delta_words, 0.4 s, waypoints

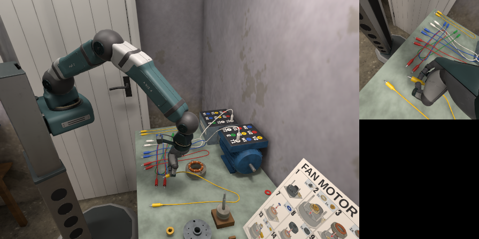R -49 576 587, -14 84 -52, -18 49 85, 0, tips 18 37 105, 19 58 108, 7 45 63. Base. Camera 657, -2 49 87, 100 3 0

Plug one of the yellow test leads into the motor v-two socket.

R right 74 up 55 away 23 tipnear 10 cw 8 tipright 23t502516491i502485490m500500500 B500500500
